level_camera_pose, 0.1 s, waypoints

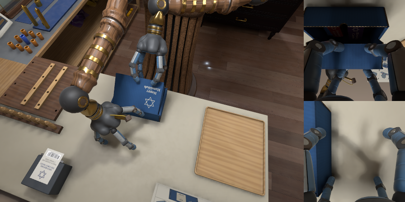R -137 701 251, 35 94 2, -80 31 -52, 180, tips 0 -100 179, 100 0 179, 0 100 179, -100 0 179. L -30 595 436, -18 73 -66, 81 48 32, 76, tips 0 47 179, 48 1 179, 0 -48 179, -48 0 179. Base. Camera 1555, -1 88 48, 100 2 0
R466675313535594502420531448180t500500500i500500500m500500500r500500500 L492649359482573434581548532076t500500500i500500500m500500500r500500500 B500500500

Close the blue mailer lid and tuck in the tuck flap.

R466675313535594502420531448181i500500501r500500501 L492652360483574435582547533075i500498500m500500501r501500501
